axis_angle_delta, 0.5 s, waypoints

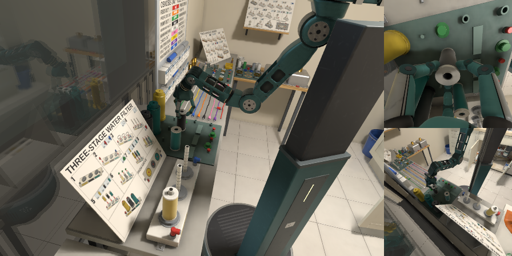R 383 354 99, 0 0 -100, -95 -32 0, 37, tips 0 -27 150, 23 13 151, -24 14 151. Base. Camera -564 664 697, 77 -30 -56, -31 -95 9

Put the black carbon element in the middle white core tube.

position: -1.8 0.6 7.4; rotation: 0.06 -0.04 1.00 1.9; gripper: 2.2; thumb: 0.0 2.9 -1.6; index: -3.7 -2.1 -2.6; middle: 4.0 -2.3 -3.0
base: 0.0 0.0 0.0
